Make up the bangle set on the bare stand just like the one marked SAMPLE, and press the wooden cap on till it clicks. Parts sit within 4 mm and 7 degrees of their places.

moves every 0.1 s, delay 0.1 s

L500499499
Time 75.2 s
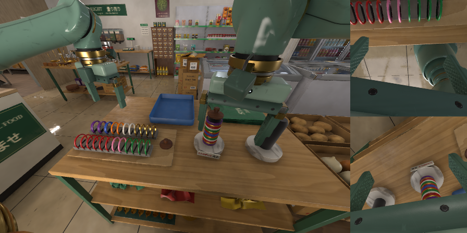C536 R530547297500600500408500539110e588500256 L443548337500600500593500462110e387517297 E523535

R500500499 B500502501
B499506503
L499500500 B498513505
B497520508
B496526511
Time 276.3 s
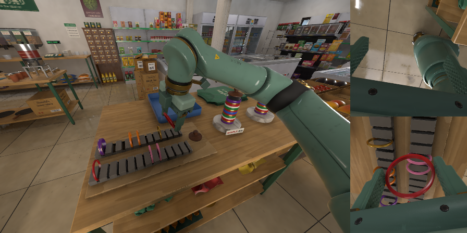C534 R502558333486597522558526423071e576530317 L386550265500600500594500534110e371515196 E480534

R552485522508495491500
R552485522508495491500
R552485522508496491500
R553485522509496491500
R552485522509496491500
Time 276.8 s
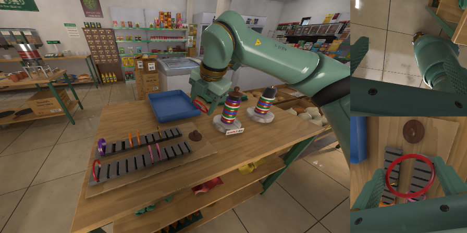C534 R529550344498593535568527432071e595523308 L386550265500600500594500534110e371515196 E480534

R552485522508496491500
R553486523508495491500
R553488524509495490500
R553490525509495490500
R552491526509496491500
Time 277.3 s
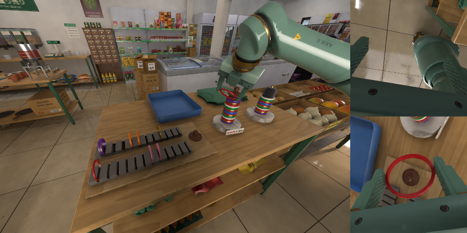C534 R556544356509587549578525442071e609523298 L386550265500600500594500534110e371515196 E480534

R553492527509496491500
R552494527509495491500
R551496528509495491500
R550498529509495491500
R550499530510495490500
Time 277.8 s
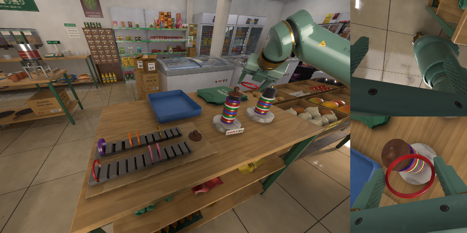C534 R583541371516576563586520453071e619530290 L386550265500600500594500534110e371515196 E480534

R549501530510496490500
R549502530509496491500
R549504531509495491500
R548506531509495491500
R547508532509495491500
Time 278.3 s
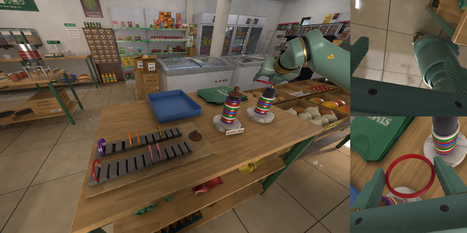C534 R609543387522562575592512463071e623536285 L386550265500600500594500534110e371515196 E480534

R545509532510495491500
R544510532510495491500
R541511530509496492500
R537510527508496492500
R529508522506497494500
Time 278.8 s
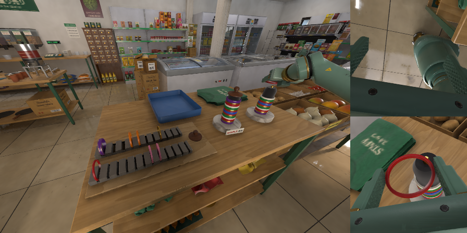C534 R631548404523547585596503472071e622539287 L386550265500600500594500534110e371515196 E480534

R521506515504498496500e495499508
R511504508503499497500e497499505
R506501503e499500502
R502500500e500499500
hold
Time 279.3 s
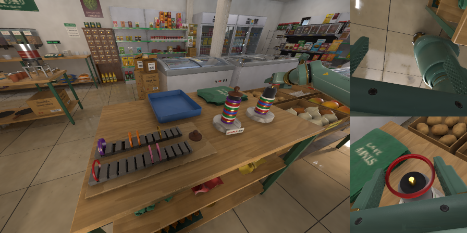C534 R637550408523542588597500474071e620538289 L386549265500600500594500534110e371515196 E480534

hold
hold
R500506500499500500500
R500512500
R500519500
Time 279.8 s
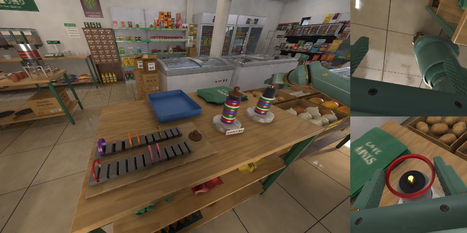C534 R637552408523543587597500474071e620539289 L386550265500600500594500534110e371515196 E480534

R500525499
R500528499499500501500
R500527499
R500522499
R500516499500500500517
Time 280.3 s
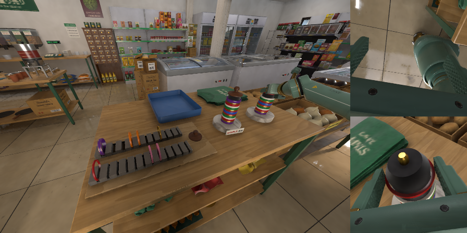C534 R637566408523544587597500474071e621542289 L386550265500600500594500534110e371515196 E480534

R499508499
hold
hold
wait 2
R499497494
R497495486
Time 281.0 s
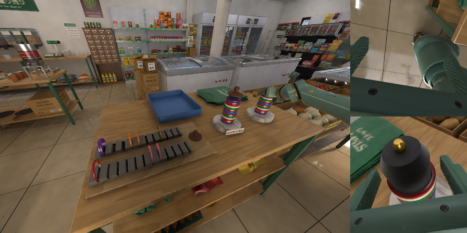C534 R636568408523544587597500474088e622542288 L386550265500600500594500534110e371515196 E480534

R494492475499501501500
R491490466498501502500
R487488458497501503500
R481488453496502504500
R472492454494503506500
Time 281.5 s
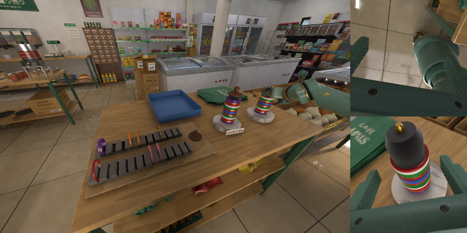C534 R631563391524547585596502472088e630543272 L386550265500600500594500534110e371515196 E480534

R465496459493503507500
R459500465492504508500
R455502468491505509500
R452504470491505509500
R451504471491504509500
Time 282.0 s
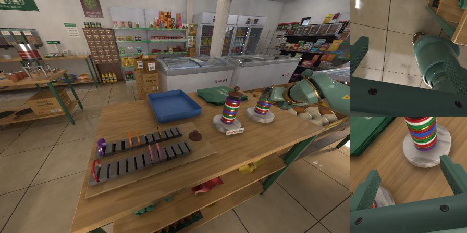C534 R611562371522560577593511464088e632543268 L386550265500600500594500534110e371515196 E480534

R451504472491504509500
R450504472490505508500
R450504473490505508500
R449503474491505509500
R448503475491505509500e484491529 Le500501500
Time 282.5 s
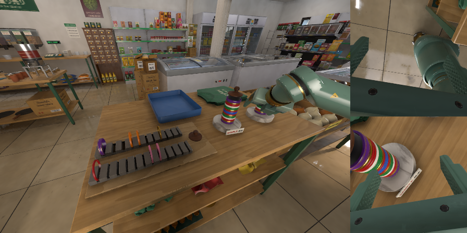C534 R584564356518574565587519454088e627541278 L386550265500600500594500534110e371515196 E480534

R447503475491504509500
R448502476491504508500
R447504476490505509500
R446503477490505509500
R445503478491505509500
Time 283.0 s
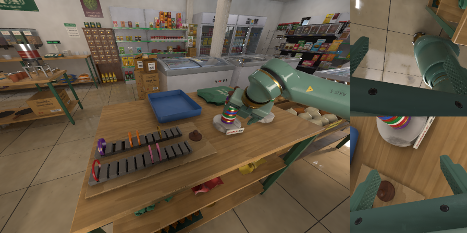C534 R557566344510585551578525443088e615535295 L386549265500600500594500534110e371515196 E480534

R446503479491504509500
R446503479491504509500
R444502480491505509500e460495528
R445502481491505509500
R444502481491504509500
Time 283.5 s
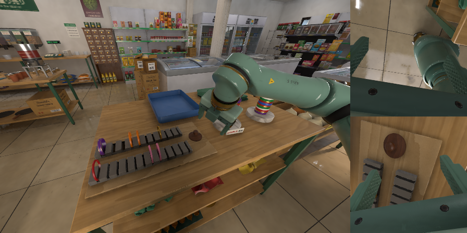C534 R528567334500593537569527432088e595533310 L386550265500600500594500534110e371515196 E480534

R444502481491504509500
R444502482491504509500
R444502482491505510500
R444502481491505510500
R444501481492504509500
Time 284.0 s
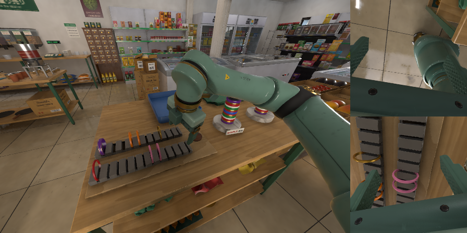C534 R496569324486597521557525422088e571538319 L386550265500600500594500534110e371515196 E480534

R443501482492504509500
R443501482491505510500
R444502482491505510500
R444501481492505509500
R444500482492504509500
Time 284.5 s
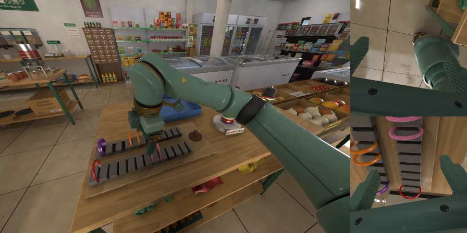C534 R469569316474596509547521414088e546545320 L386550265500600500594500534110e371515196 E480534

R444501481492504510500
R445502482492505510500
R447504484492505509500
R457513488494504507500
R469521492496502506500
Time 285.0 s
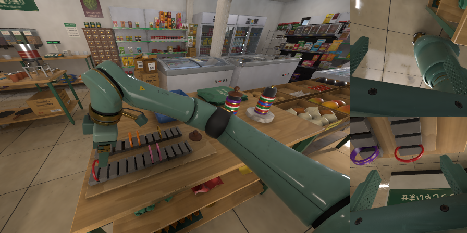C534 R441571307460592498537514408088e526552313 L386550265500600500594500534110e371515197 E480534

R483522497498501504500e493516495
R493517500499501502500e500510498
R498509500e501505500
hold
hold
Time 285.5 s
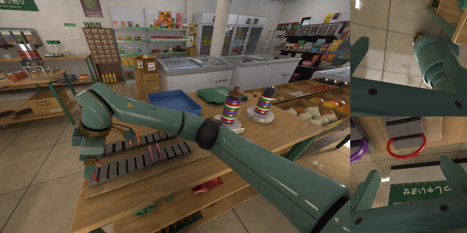C534 R434580306456590496535513407088e524557312 L386549265500600500594500534110e371515196 E480534

hold
hold
hold
R501500500
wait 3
R500504500
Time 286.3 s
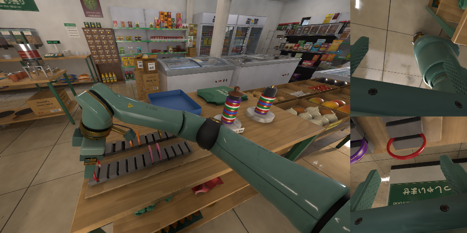C534 R434580306456590496535513407088e525557312 L386549264500600500594500534110e371515196 E480534

R500510500
R500517501
R499522502
R498525502
R499524502
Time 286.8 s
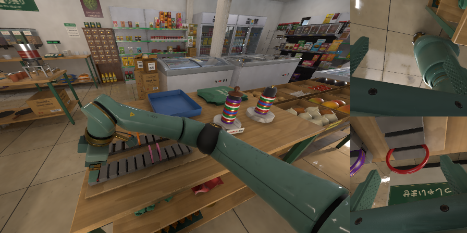C534 R434589307456590496535513407088e525563311 L386549264500600500594500534110e371515196 E480534

R500518502
R500512501
R500506500
hold
hold
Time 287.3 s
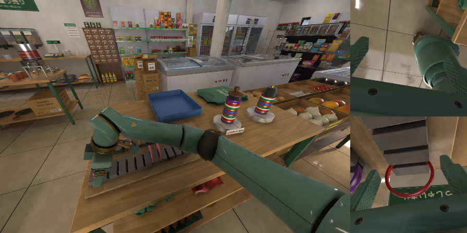C534 R433595308456590497535513407088e526567310 L386549264500600500594500534110e371515196 E480534

R500499500500500500476
hold
hold
hold
R500496499
R500490499
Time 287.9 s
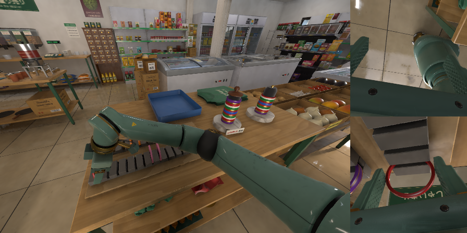C534 R433595308457590496535513407071e526566310 L386549264500600500594500534110e371515196 E480534

R501480498500500500490
R502469497
R507461497501500499500
R516457499502499498500
R528461505503497496500
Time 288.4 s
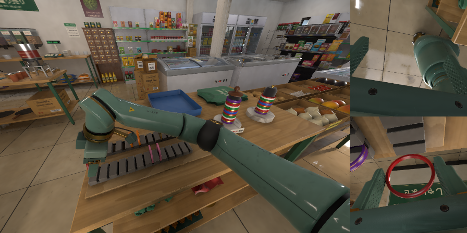C534 R437578307457590498535514407071e526555313 L386549264500600500594500534110e371515196 E480534

R540472512505496494500
R547481518507496492500
R551486521508496491500
R552487521508495491500
R552487521507495491500
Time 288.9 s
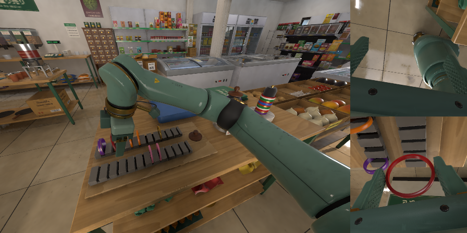C534 R461567316469595507544521413071e544542319 L386549264500600500594500534110e371515196 E480534

R552487521507496491500
R552487522508496491500
R552487522508496492500
R552486522507496491500
R552486521507496491500
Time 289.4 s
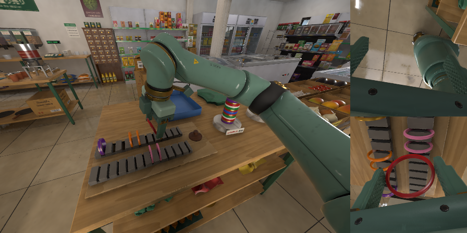C534 R488560327482597518554525420071e565531319 L386549264500600500594500534110e371515196 E480534

R552486521508495491500
R552486522508495491500
R552486522508496491500
R552486521508496492500
R553486521508496492500
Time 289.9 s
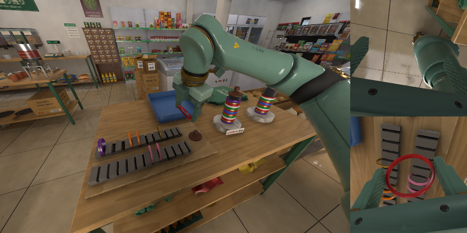C534 R515553338494595531564527429071e586523313 L386549264500600500594500534110e371515196 E480534

R552486522508496491500
R552485522508496491500
R552485522508496491500
R552487522508496491500
R551489523508496491500
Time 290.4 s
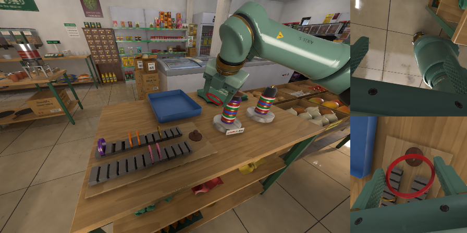C534 R542545349505590544574526438071e603520302 L386549264500600500594500534110e371515196 E480534

R551489525508496491500
R552490525508496491500
R551492526509495491500
R551494526509495492500
R551496527509496492500
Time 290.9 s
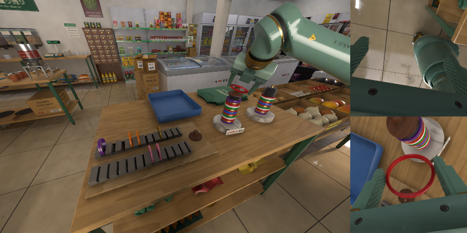C534 R569541363513581557583523448071e615525293 L386549264500600500594500534110e371515196 E480534

R551497528509496491500
R550499529508496491500
R549501529508496491500
R549502529509495491500
R548503530509495491500
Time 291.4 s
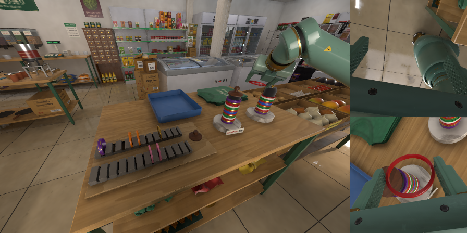C534 R595541378520569569589516458071e621532287 L386549264500600500594500534110e371515196 E480534

R548504531509496492500
R546507531509496492500
R546508531509495491500
R545509531509495491500
R544510532509496492500
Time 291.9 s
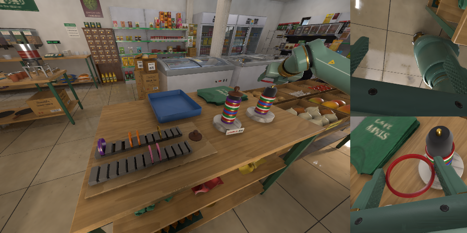C534 R619544394523555580594508468071e623537285 L386549264500600500594500534110e371515196 E480534

R541511530508496492500e498501505
R536510526507496493500
R529507520506497494500
R520506514505498496500
R511503508503499497500
